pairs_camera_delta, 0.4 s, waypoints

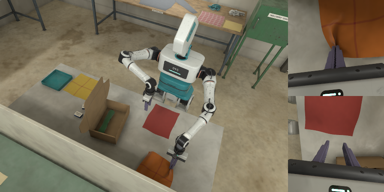R 29 82 1481, -7 65 76, -43 66 -61, 48. L 191 495 1327, -20 82 54, -90 -37 23, 2. Base. Camera 1327, 7 -65 -75

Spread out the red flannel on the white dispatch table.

R: position x=+0 y=+0 z=+0 | L: position x=+7 y=-4 z=+1 grip=+1 | base forward=+0 left=+0 turn_left=+0.0
